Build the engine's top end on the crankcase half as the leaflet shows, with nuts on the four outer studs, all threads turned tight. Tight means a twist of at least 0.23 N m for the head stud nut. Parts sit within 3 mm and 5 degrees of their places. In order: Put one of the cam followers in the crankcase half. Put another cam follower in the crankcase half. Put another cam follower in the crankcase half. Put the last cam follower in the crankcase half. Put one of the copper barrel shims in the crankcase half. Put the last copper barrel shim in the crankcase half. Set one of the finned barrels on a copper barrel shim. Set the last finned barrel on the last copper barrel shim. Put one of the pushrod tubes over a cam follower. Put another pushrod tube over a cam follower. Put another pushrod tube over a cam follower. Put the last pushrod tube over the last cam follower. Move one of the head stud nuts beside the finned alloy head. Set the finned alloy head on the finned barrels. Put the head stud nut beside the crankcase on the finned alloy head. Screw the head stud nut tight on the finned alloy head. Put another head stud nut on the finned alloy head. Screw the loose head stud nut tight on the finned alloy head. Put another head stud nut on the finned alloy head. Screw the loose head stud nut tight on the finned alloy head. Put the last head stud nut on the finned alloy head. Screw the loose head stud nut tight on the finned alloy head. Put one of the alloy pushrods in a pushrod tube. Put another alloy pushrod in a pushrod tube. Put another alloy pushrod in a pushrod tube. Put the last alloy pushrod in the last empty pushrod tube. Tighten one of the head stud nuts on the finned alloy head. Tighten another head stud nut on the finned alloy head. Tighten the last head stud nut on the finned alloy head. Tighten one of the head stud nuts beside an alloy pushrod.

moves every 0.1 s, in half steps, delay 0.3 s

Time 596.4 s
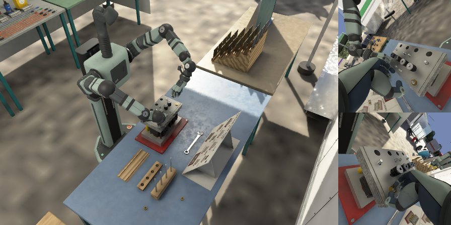C548 R479806510500600500521500598006t514526590i515552592m506537561r492534554e416727503 L506785549500600499572500569015t514480591i514442591m505463563r492466555e490719626

R496498501500592500500m500500497r500500498
R496498501500606500500r500500498
R496498501500610500500e455460505
R496498501500610500500m500500498r500500498
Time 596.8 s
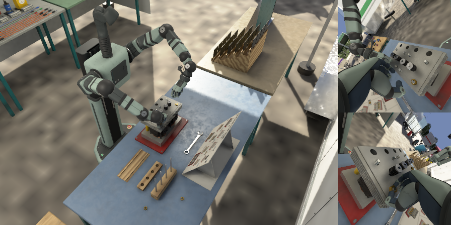C548 R480806510499600500548500588006t514526590i515551592m506537557r492534552e409721502 L506785549500600499572500569015t514480591i514442591m505463563r492466555e490719626

R495498503500610500500
R497500504500610502500
R497500506500610502500t502509496m500501498r500501498
R499500506498610500500
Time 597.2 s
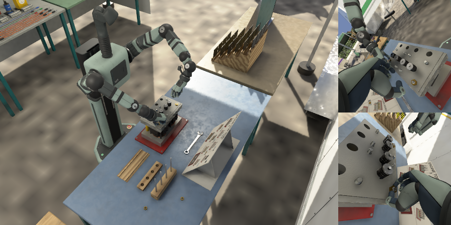C548 R479806510499600501597500524005t514526590i515552592m506537555r492534550e402712506 L505785548500600499572500569015t514480591i514442591m505463563r492466555e490719626

R499498506498596500500t501506498i501493497m500500499r500500499
R499498506498554500500t500502499i500498499m500499501r500499501
Rt500499500i500501500
R499498504500502498500
